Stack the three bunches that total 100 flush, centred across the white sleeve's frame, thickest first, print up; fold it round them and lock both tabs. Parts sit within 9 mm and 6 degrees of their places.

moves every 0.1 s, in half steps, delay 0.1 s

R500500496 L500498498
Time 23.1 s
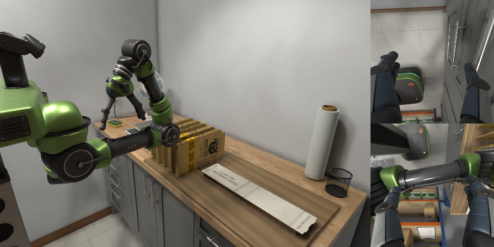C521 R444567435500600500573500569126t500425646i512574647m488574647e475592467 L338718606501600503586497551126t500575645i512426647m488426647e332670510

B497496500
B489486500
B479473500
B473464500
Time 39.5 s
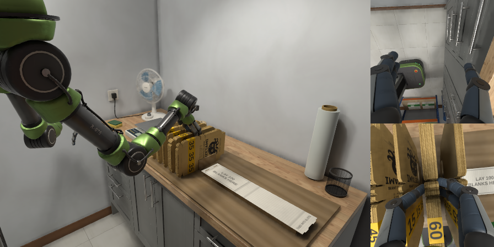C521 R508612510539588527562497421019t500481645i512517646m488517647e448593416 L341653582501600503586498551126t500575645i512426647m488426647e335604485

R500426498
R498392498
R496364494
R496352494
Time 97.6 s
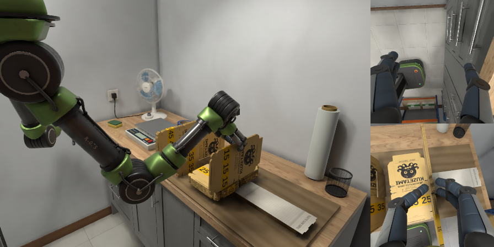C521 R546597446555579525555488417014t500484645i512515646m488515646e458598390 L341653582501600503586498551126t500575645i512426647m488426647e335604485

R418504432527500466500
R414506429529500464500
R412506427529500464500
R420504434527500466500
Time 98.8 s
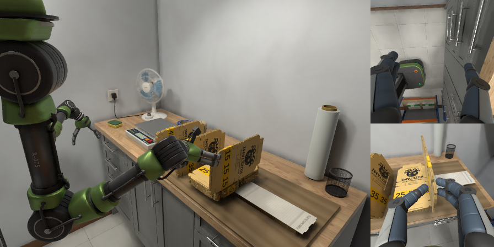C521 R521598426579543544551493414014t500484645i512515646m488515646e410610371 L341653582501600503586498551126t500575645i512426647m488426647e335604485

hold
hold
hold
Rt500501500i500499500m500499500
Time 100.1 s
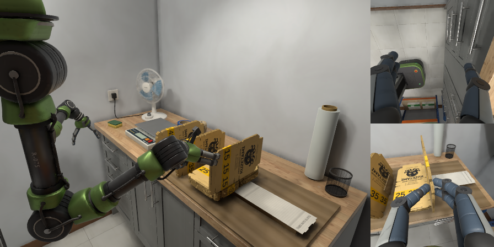C521 R521598426579543544551493414004t500488646i512509646m488508647e410610371 L341652582501600503586498551126t500575645i512426647m488426647e335604485

Rt500524486i500482491m500483491
R496498500498500498500t500522488
R493498507494500495500i500482491m500482491
R483500517487500489500
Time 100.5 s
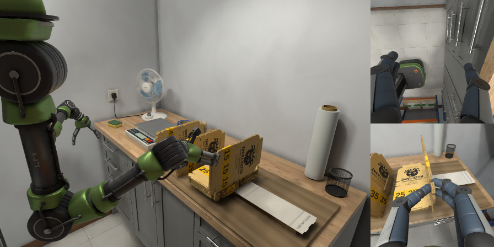C521 R521598426579543544551493414000t500491644i512508646m488508646e409610371 L341652582501600503586498551126t500575645i512426647m488426647e335604485

R474504530479500484500
R467506539472500478500
R463510543468500474500
R461514543466500473500
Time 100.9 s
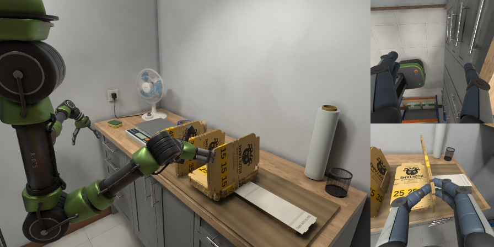C521 R517598430583541539550479416000t500491644i512508646m488508646e406610370 L341652582501600503586498551126t500575645i512426647m488426647e335604485

R461518543466500473500
R461522543466498473500
R463526541466498473500
R465530539466498471500
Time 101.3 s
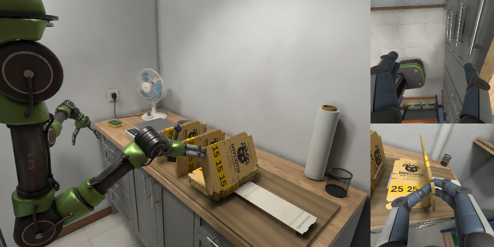C521 R511601438589534531544455423000t500491644i512508646m488508646e403609365 L341653582501600503586498551126t500575645i512426647m488426647e335604485

R467532539466500471500
R467536537466500471500
R469538537466500473500
R473540532466500473500
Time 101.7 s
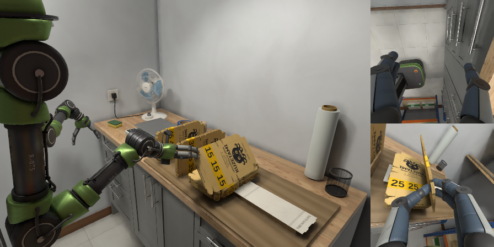C521 R505607445594524525535433434000t500491644i512508646m488508646e403609360 L341653582501600503586498551126t500575645i512426647m488426647e335604485

R474544528466500473500
R478548524464498473500
R480552520462496477500
R483554517462494479500
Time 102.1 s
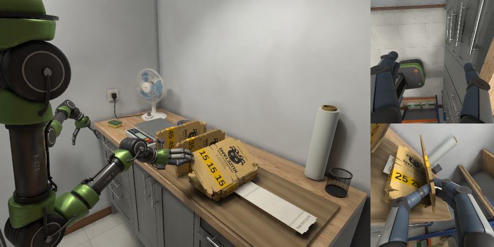C521 R501614451597513522523416450000t500491644i512508646m488508646e406609358 L341653582501600503586498551126t500575645i512426647m488426647e335604485

R487558515460494481500
R489562511460496481500
R493562507460496481500
R494562504461498483500
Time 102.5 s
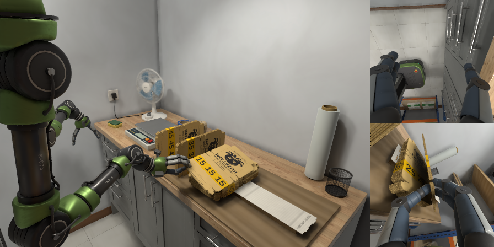C521 R498624454597506522513405472000t500491644i512508646m488508646e408609359 L341653582501600503586498551126t500575645i512426647m488426647e335604485

R496560500463498485500
R498550498469500488500
R500538498477500490500
R500522498
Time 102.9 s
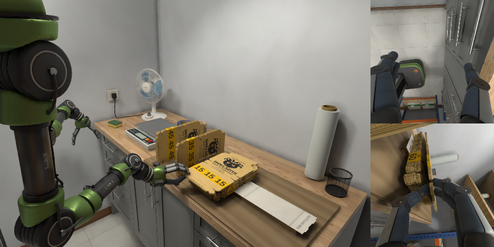C521 R497634455597501523503400494000t500490644i512507645m488508646e410609361 L341653582501600503586498551126t500575645i512426647m488426647e335604485

R500510498494500498500
hold
hold
hold
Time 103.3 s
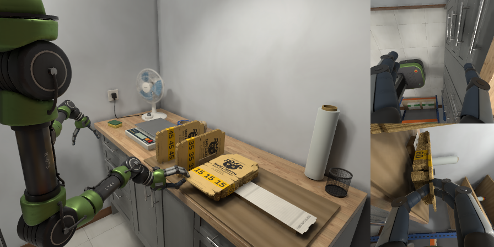C521 R497637455597500523500400499000t500490644i512508645m488508646e411610362 L341653582501600503586498551126t500575645i512426647m488426647e335604485

hold
R500498496500500500500
Rt500515493i500489496m500488495
Rt500504499i500497499m500497499
Rt500499500i500501500m500501500
Rt500498500i500502500m500502500
Rt500497499i500504500m500504500
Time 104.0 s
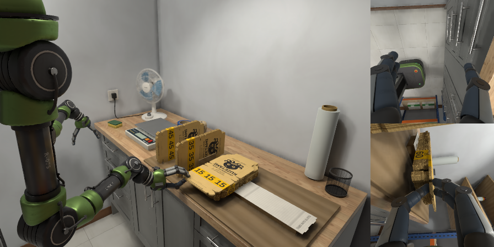C521 R497637455597500523500400500003t500489645i512508646m488508646e411610362 L341653582501600503586498551126t500575645i512426647m488426647e335604485

hold
hold
hold
R498500496
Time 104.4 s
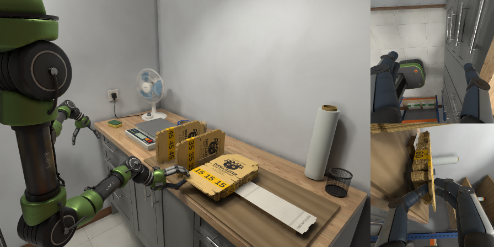C521 R497637455597500523500400500009t500486644i512512646m488512646e411610362 L341653582501600503586498551126t500575645i512426647m488426647e335604485

R493500493
R485500485
R470500472i500501500m500502500
R463498459500500502500t500499501i500502500
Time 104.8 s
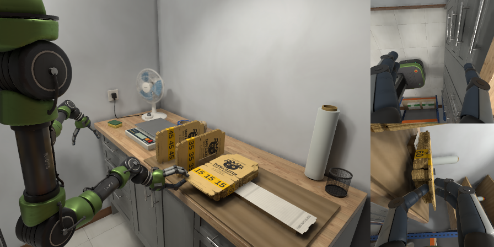C521 R496637454597500523501400500010t500486644i512512646m488512646e410610361 L341653582501600503586498551126t500575645i512426647m488426647e335604485

R471492444498498506500m500502500
R491486433497496512500t500499501i500502501
R518480426495496516500
R539476433495496518500t500499500
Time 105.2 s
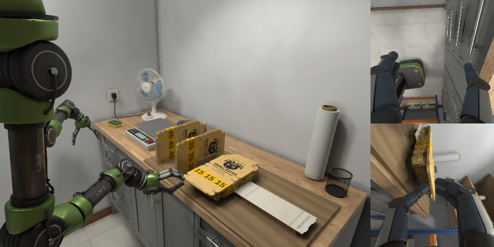C521 R492636444597505524505400501013t500484645i512514646m488514646e407608353 L341653582501600503586498551126t500575645i512426647m488426647e335604485

R549480462497496514500
R552486496499498508500
R552494522498500504500
R549498532
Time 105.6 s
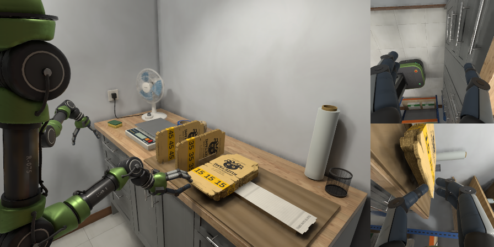C521 R500633439596513526513401503014t500484645i512515647m488515646e402607352 L341652582501600503586498551126t500575645i512426647m488426647e335604485

R540498529
R530498522
hold
hold
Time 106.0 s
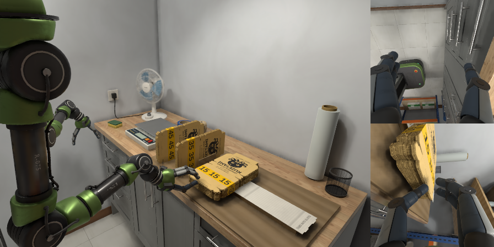C521 R506633444596514525513401504014t500484645i512515647m488515646e406609359 L341653582501600503586498551126t500575645i512426647m488426647e335604485

hold
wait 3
R502502498
hold
hold
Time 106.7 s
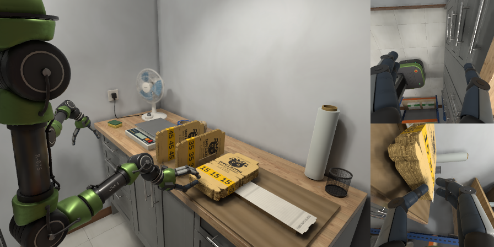C521 R507633445596514525513401504014t500484645i512515647m488515646e406609360 L341653582501600503586498551126t500575645i512426647m488426647e335604485

hold
R498488494t500498500i500502500m500503500
R499476490t500490500i500511500m500511500
R503458484502500504500t500482500i500519500m500519500
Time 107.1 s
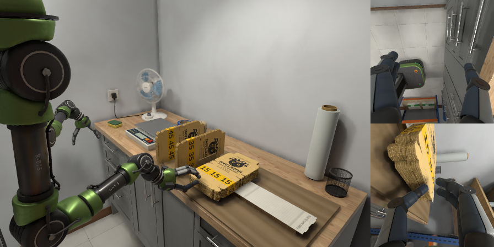C521 R507632445596514525513401504016t500483645i512516647m488516646e406609360 L341653582501600503586498551126t500575645i512426647m488426647e335604485

R514446477503500508500t500476500i500525500m500525500
R536446473507502517500t500478500i500522500m500522500
R562456471510504525500
R586470469513506535500t500493500
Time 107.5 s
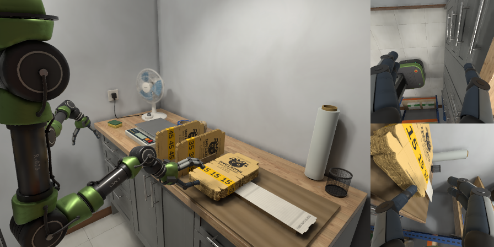C521 R511624441595520525520402501066t500458646i512541647m488541647e406609361 L340652582501600503586498551126t500575645i512426647m488426647e335604485

R600478468515506541500
R608482467516508545500
R608484467518508545500
R610484465518508545500
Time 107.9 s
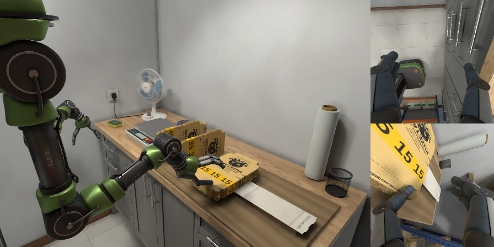C521 R527621436589539524542410492074t500454646i512545647m488545646e415610373 L341653582501600503586498551126t500575645i512426647m488426647e335604485

R607484463517506543500
R605488457517506539500
R602494450517508535500
R595506436516510529500
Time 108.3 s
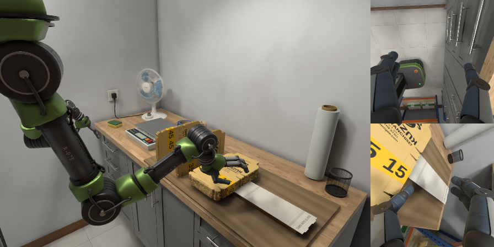C521 R545620430578557526562424482074t500454646i512545647m488545646e436607382 L341653582501600503586498551126t500575645i512426647m488426647e335604485

R590514425518510521500
R583524409517510511500
R578530399516512505500
R574536392518514499500
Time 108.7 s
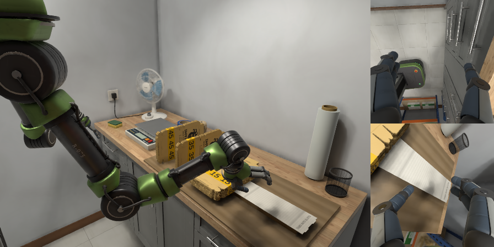C521 R561623418572564528569434471074t500454646i512545647m488545646e451603381 L341652582501600503586498551126t500575645i512426647m488426647e335604485

R569540388518514497500
R569542386518514495500
R569544386516514495500
R569542386516514495500
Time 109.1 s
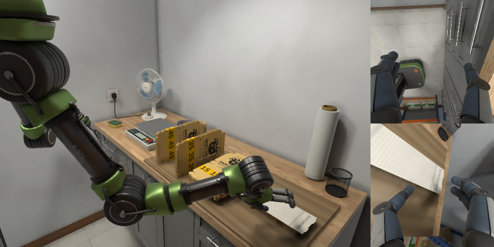C521 R573630399575560529566437459074t500454646i512545647m488545646e457600374 L341652581501600503586498551126t500575645i512426647m488426647e335604485

R567542388516514497500
R556534403514512497500
R544526426512510497500
R525514456
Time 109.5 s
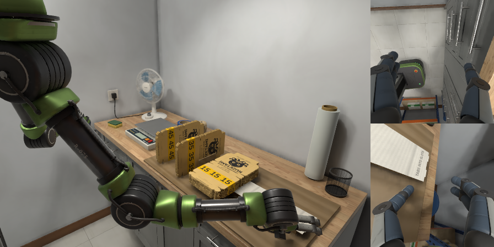C521 R585636382578555528561440448074t500454646i512545647m488545646e465596367 L341652581501600503586498551126t500575645i512426647m488426647e335604485

R510506479
hold
hold
hold
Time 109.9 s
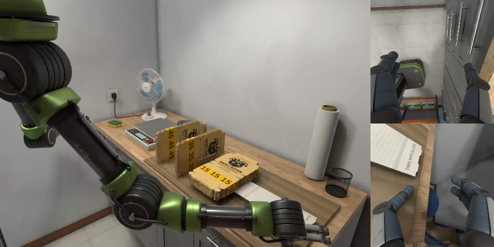C521 R587638378579554528560441446074t500454646i512545647m488545646e468593365 L341652581501600503586498551126t500575645i512426647m488426647e335604485

R498498498
hold
hold
R498498500
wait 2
R502504502
R510510505500502500500
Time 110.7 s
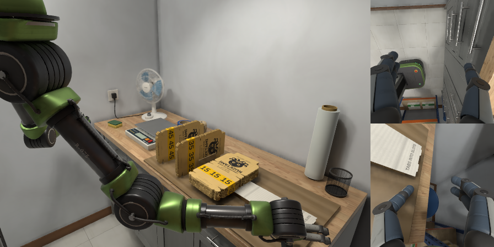C521 R587638378579554528560441446074t500454646i512545647m488545646e468593365 L341652581501600503586498551126t500575645i512426647m488426647e335604485

R524520518
R534524529
R541518539
R544506543
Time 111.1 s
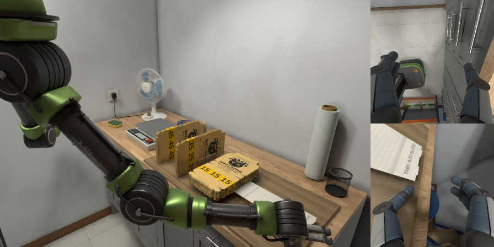C521 R592642381579554527559441445074t500454646i512545647m488545646e471591366 L341652581501600503586498551126t500575645i512426647m488426647e335604485

R535486533500498500500
R520468524502494498500
R509448515502490498500
R501430514504488496500
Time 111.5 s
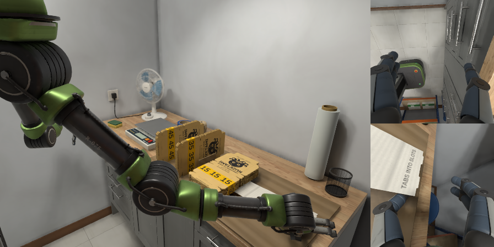C521 R597640386579554529560441446074t500454646i512545647m488545646e478586367 L341652581501600503586498551126t500575645i512426647m488426647e335604485

R497410514504486496500
R491398519505482494500
R484386529505478494500
R479382538507476493500
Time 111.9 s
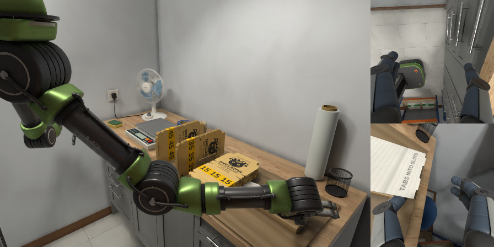C521 R597625390578551537563440451075t500453646i512545647m488545646e479585367 L341652581501600503586498551126t500575645i512426647m488426647e335604485

R472380548507476493500
R464384557507476493500
R457392566507476493500
R450398572507480493500
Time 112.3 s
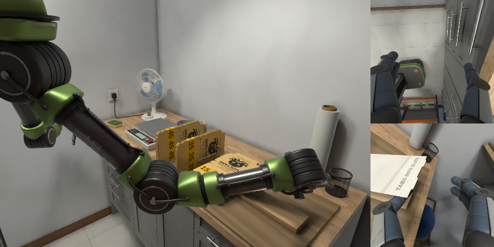C521 R592605399573547549567439457075t500453646i512545647m488545646e479585368 L341652581501600503586498551126t500575645i512426647m488426647e335604485

R442406577507486493500
R436414581510494495500
R429424586510498495500
R423432588510500495500
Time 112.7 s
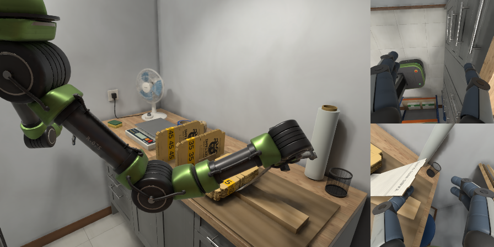C521 R583589412571542556568439459075t500453646i512545647m488545646e476588372 L341652581501600503586498551126t500575645i512426647m488426647e335604485

R419446593508500495500
R418458597506500498500
R416470601504500502500
R416482601502500504500
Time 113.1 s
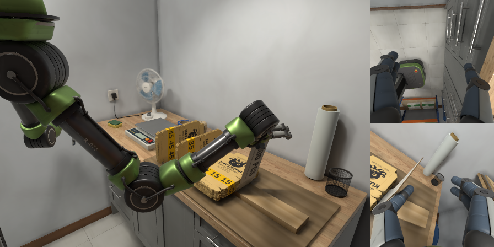C521 R569580428572538558567439457075t500453646i512545647m488545646e469593378 L341652581501600503586498551126t500575645i512426647m488426647e335604485

R416498603500500506500
R416510601
R416524601500500504500
R418536597500500504500
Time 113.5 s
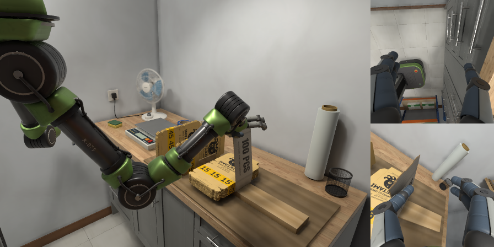C521 R555580446571540557568441456075t500453646i512545647m488545646e461597385 L341652582501600503586498551126t500575645i512426647m488426647e335604485

R423550592500500504500
R427562588498500504500
R430574584498500504500
R436584577498500504500
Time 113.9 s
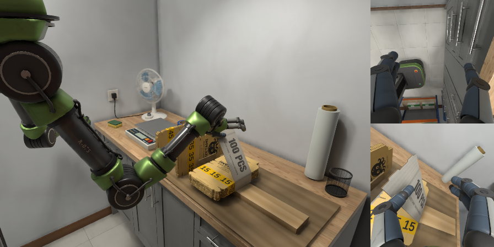C521 R542589462571542557569443456075t500453646i512545647m488545646e451601390 L341652582501600503586498551126t500575645i512426647m488426647e335604485

R441594569498500504500
R449600560
R458602550498498502500
R467600539498498502500
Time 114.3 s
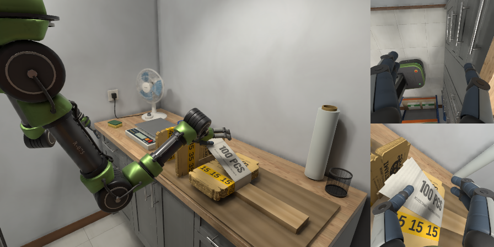C521 R533605474570544556570444457075t500453646i512545647m488545646e442605390 L341653582501600503586498551126t500575645i512426647m488426647e335604485

R474594528498500504500
R482586520
R489566511498500502500
R493546507
